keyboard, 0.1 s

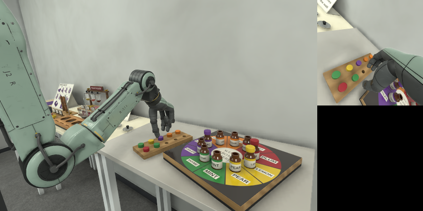R -12 286 701, 1 100 0, 51 0 86, 48, tips 19 23 149, 31 90 150, 8 90 150, -14 48 79. Base. Camera 384, -2 24 97, 100 8 0

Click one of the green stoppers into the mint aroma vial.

> a8 f11 w2 q1
